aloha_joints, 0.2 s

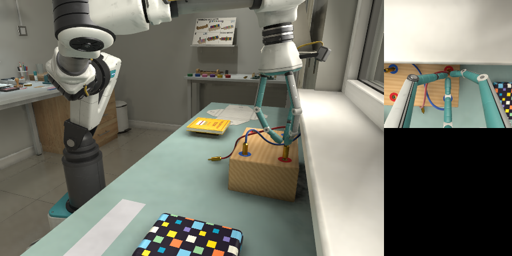R joints -28 128 52 67 -70 87 -39, 729 -417 136, 15 -4 -99, -67 -73 -8, 6, tips 0 -7 200, 10 6 200, -8 4 200. Torso joints 109. Base. Camera 581 -968 340, -10 94 -32, 99 10 0
[-0.496, 2.241, 0.908, 1.167, -1.226, 1.519, -0.681, 0.03, 0.000, -0.007, 0.200, 0.010, 0.006, 0.200, -0.008, 0.004, 0.200, 0.109, 0.000, 0.000, 0.000]

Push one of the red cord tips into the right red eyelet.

[-0.495, 2.241, 0.908, 1.168, -1.227, 1.519, -0.680, 0.00, 0.000, -0.001, 0.200, 0.005, 0.003, 0.200, -0.003, 0.001, 0.200, 0.109, 0.000, 0.000, 0.000]
